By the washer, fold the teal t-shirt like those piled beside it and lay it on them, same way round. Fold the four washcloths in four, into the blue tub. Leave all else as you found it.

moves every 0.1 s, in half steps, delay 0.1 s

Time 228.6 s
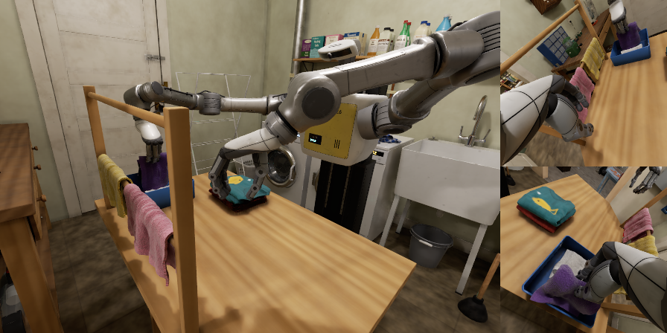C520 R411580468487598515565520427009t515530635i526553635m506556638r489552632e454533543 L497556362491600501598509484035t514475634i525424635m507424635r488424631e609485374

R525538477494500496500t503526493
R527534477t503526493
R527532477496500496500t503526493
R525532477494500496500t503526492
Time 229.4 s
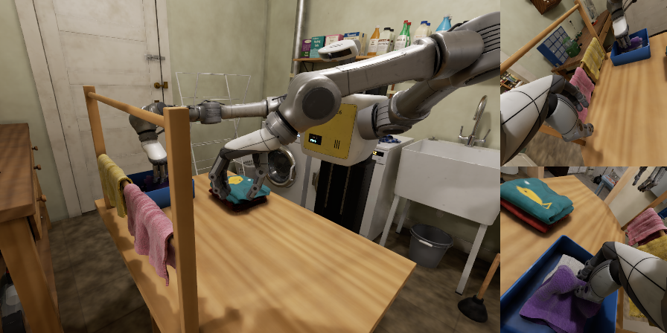C520 R420595458493599508566511426009t515530636i526554636m506556638r489552632e455543541 L497556362491600501598509484035t514475634i525424635m507424635r488424631e609485374

R512516492492500494500t503525493
R510512492492500494500t503525493
R508510494492500492500t503525493
R506506496494500494500t503525493
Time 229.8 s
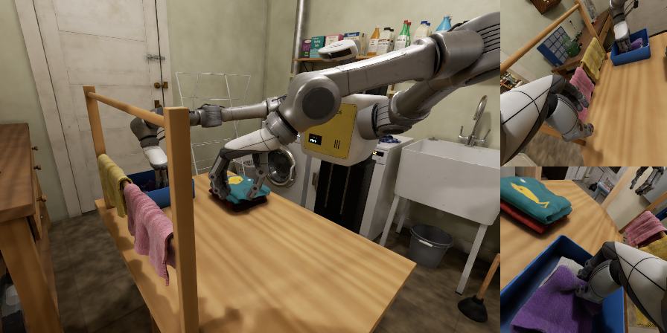C520 R422599456497600503566504425009t515531635i526555636m506557638r489553632e455545541 L497556362491600501598509484035t514475634i525424635m507424635r488424631e609485374

R504502500496502498500t503525493
Rt503525493
Rt503525492
Rt503525492
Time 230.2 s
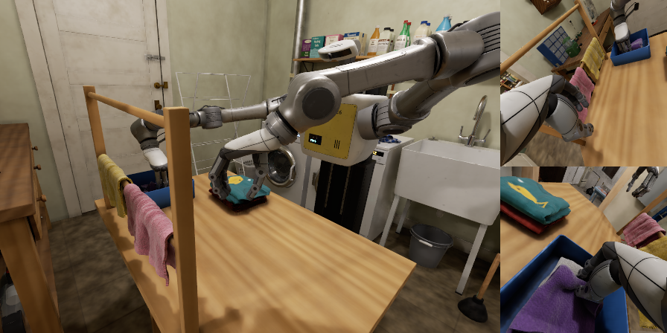C520 R423600455499600500566501425009t515531635i526555636m506557638r489553632e455547542 L497556362491600501598509484035t514475634i525424635m507424635r488424631e609485374

R502498500498500498500t503525492
R504498500492500494500t503524492
R504500500488500490500t503524493
R504500500484500486500t503524493e502512492
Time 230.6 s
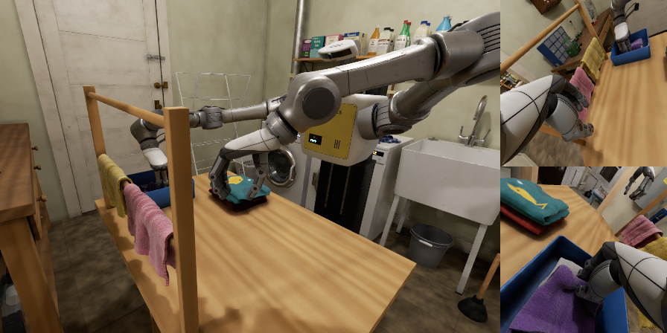C520 R423600455503600496566495425009t515531635i526555636m506557638r489553632e456548542 L497556362491600501598509484035t514475634i525424635m507424635r488424631e609485374

R506500498482500484500t503524493
R506500498482500484500t503524493
R506502498484500486500t503524493
R504502498486500488500t503524493
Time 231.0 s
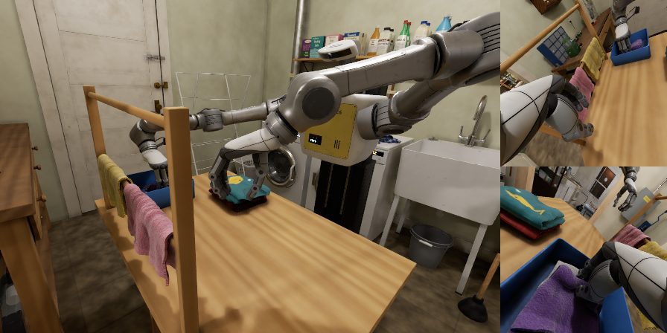C520 R424600454514598484564478427008t515531635i526555636m506557638r489553632e456551542 L497556362491600501598509484035t514475634i525424635m507424635r488424631e609485374

R504500498490500492500t503524493
Rt503524493
Rt503524493
Rt503524493
Rt503524493
Rt503524493
Rt503524493
Rt503524493
Rt503524493
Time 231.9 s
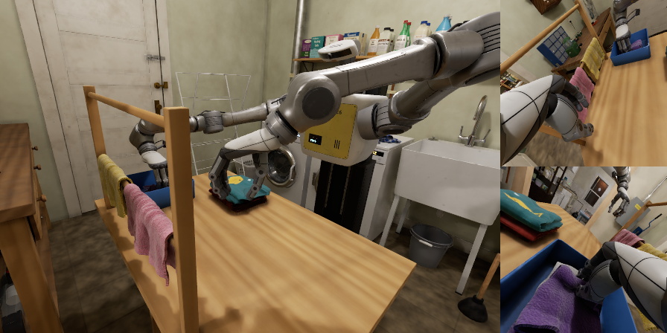C520 R424600453518596480564473428008t515532635i526555636m506557638r489553632e457552542 L497556362491600501598509484035t514475634i525424635m507424635r488424631e609485374

Rt503524493
Rt502520494i497490496m500492495r500501499
R502498500498500498500t501510497i499502499m500503496r500510500
R504496500t500500499i500513500m500512499r500515500
R504496500498500498500t500497499i500515500m499510497r500516499
R504494500496500498500t499496500i499514499m499510498r500511499
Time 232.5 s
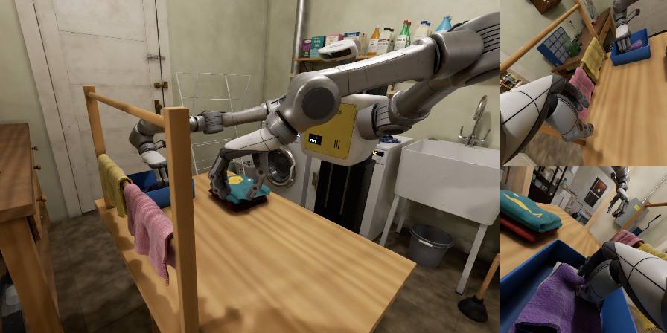C520 R425600453518596479563472428017t516533634i526564636m507566637r489565632e457553542 L497556362491600501598509484035t514475634i525424635m507424635r488424631e609485374

R504494500t499496500i499507498
R504494500498500498500i499501499m500503500
R504494500498500496500i500498500m500499500
R504492498496500496500
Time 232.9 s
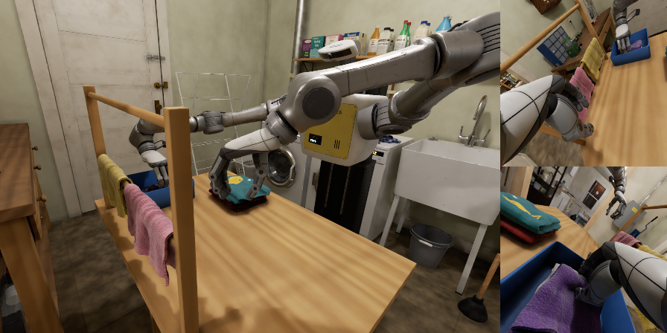C520 R425599453521595477563469428028t515529634i525573635m506573635r489573631e457553541 L497556362491600501598509484035t514475634i525424635m507424635r488424631e609485374

R506490498494500496500
R506486498494500496500
R506484498494500496500
R506478498496500496500t500501500
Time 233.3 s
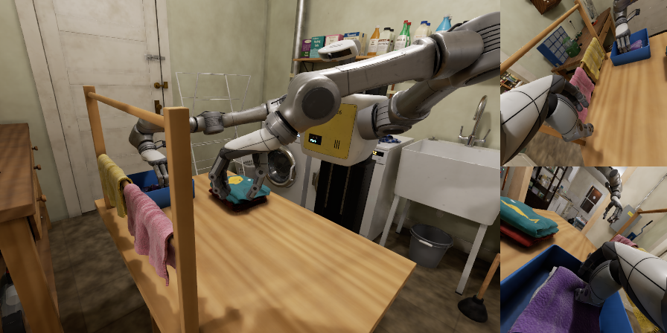C520 R425597452523594474562465430028t515528634i525572635m506572635r489573631e457553542 L497556362491600501598509484035t514475634i525424635m507424635r488424631e609485374

R504470498t500502500
R504458498
R504452500e494474494
R506448500500502502500e494470504
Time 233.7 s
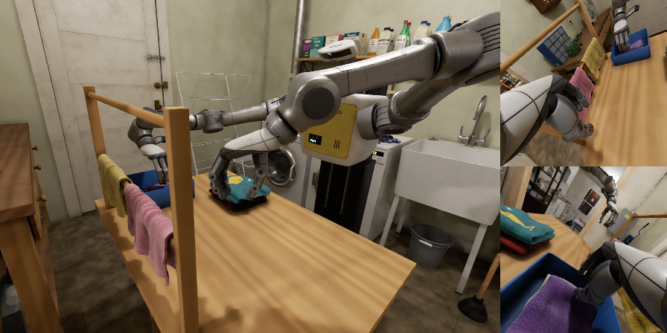C520 R426589451525593473561463430026t515529634i525572635m506572635r489573631e456550542 L497556362491600501598509484035t514475634i525424635m507424635r488424631e609485374

R506446500502506502500
R506446502504510504500
R508446504506514504500
R510444504506516504500
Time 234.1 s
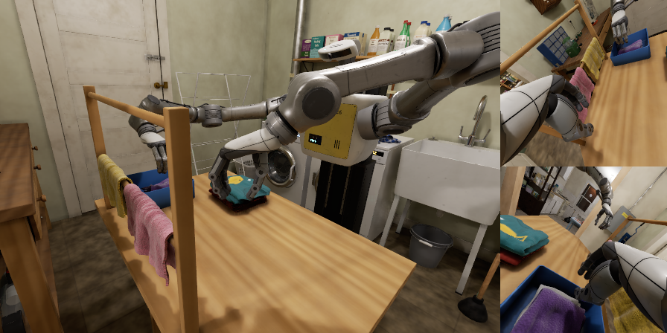C520 R427578452520594474557467425026t515529634i525572635m506572635r489573631e455544548 L497556362491600501598509484035t514475634i525424635m507424635r488424631e609485374

R510442504508516506500
R512440506508516506500
R514440506506514506500
R512456504504510504500
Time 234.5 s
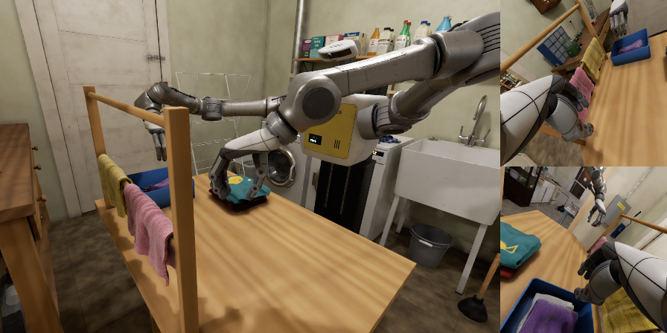C520 R428566453513597477549474417026t515529634i525572635m506572635r489573631e455537555 L497556362491600501598509484035t514475634i525424635m507424635r488424631e609485374

R506480502
hold
hold
hold
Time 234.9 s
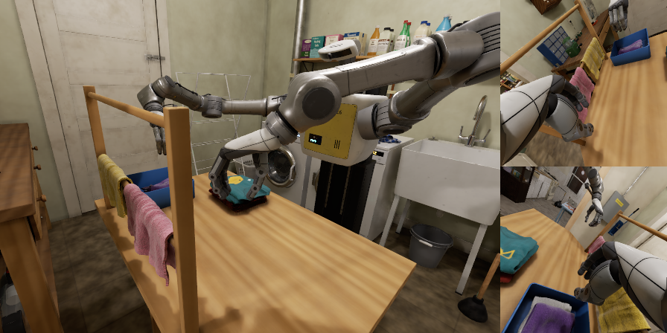C520 R429564453512597478548475416026t515529634i525572635m506572635r489573631e455536556 L497556362491600501598509484035t514475634i525424635m507424635r488424631e609485374

hold
hold
Le502534484
Re498494492 Le513558472
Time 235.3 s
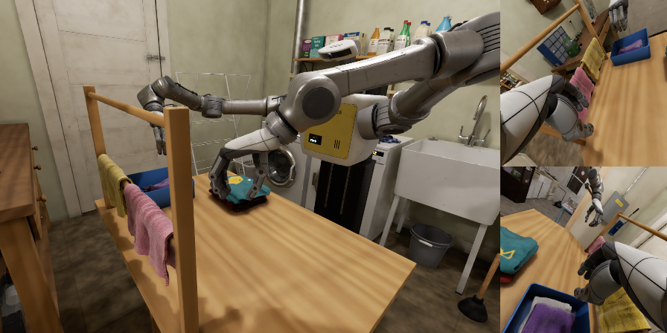C520 R429564453512597478548475416026t515529634i525572635m506572635r489573631e455536556 L497556362491600501598509484035t514475634i525424635m507424635r488424631e610487373

R502498500 Le513570468
Le511570472
Le507574474
Le500576478
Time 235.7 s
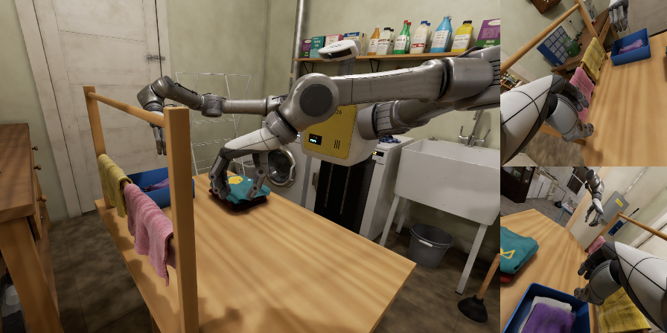C520 R429564453512597478548475416026t515529634i525572635m506572635r489573631e455535556 L497556362491600501598509484035t514475634i525424635m507424635r488424631e613501367

Le498576482
L502500502e494578486
Le486584488
Le480588492
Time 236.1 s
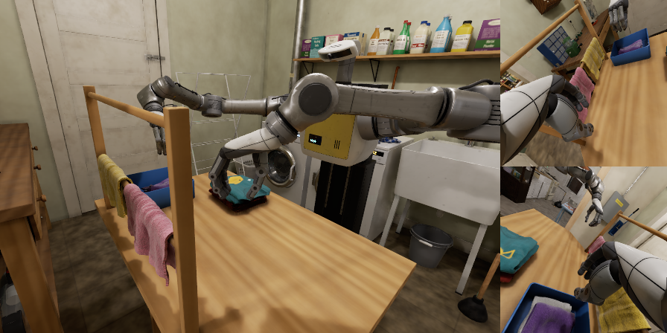C520 R429564453512597478548475416026t515529634i525572635m506572635r489573631e455535556 L497556362491600501598509484035t514475634i525424635m507424635r488424631e614512364

Re500504492 Le478584498
Re500506492 Le474582501
Le468586507
Le462586513
